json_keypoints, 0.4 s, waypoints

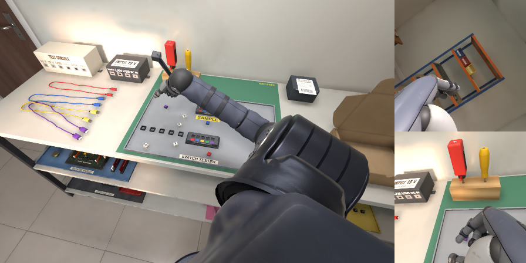R 583 -438 998, 62 32 -72, 28 -94 -18, 9, tips 15 29 124, 15 63 126, 6 43 75, -10 40 66, -21 39 59. L 580 296 1396, 96 -24 13, -24 -97 -3, 96, tips 15 12 123, 21 -106 124, 4 -106 125, -13 -107 122, -28 -104 102. Base. Head -52 50. Camera 97 -61 1480, 39 -50 -77, -79 -61 0
{"right": {"points": [508.8, -476.5, 1083.7, 579.2, -424.7, 1000.2, 587.3, -452.0, 995.1], "thumb": [15.4, 29.5, 124.4], "index": [15.5, 63.5, 125.7], "middle": [6.3, 43.5, 74.6], "ring": [-10.0, 40.2, 65.9], "little": [-21.3, 39.1, 59.4]}, "left": {"points": [464.7, 325.3, 1380.9, 566.3, 240.1, 1394.6, 594.0, 352.7, 1397.9], "thumb": [15.0, 12.0, 123.1], "index": [21.1, -105.6, 124.2], "middle": [4.0, -106.2, 125.3], "ring": [-12.6, -106.9, 121.5], "little": [-28.2, -104.4, 102.2]}, "base": [0.0, 0.0, 0.000], "head": [-0.909, 0.879]}

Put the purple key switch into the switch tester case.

{"right": {"points": [551.5, -496.1, 1002.8, 620.9, -478.2, 905.4, 621.9, -508.4, 905.2], "thumb": [15.4, 28.2, 124.6], "index": [15.1, 64.6, 125.9], "middle": [5.9, 43.3, 74.2], "ring": [-10.0, 40.2, 66.3], "little": [-21.1, 39.4, 59.4]}, "left": {"points": [464.7, 325.6, 1381.0, 566.2, 240.3, 1394.8, 594.1, 352.9, 1398.0]}, "base": [0.1, 0.0, 0.000]}
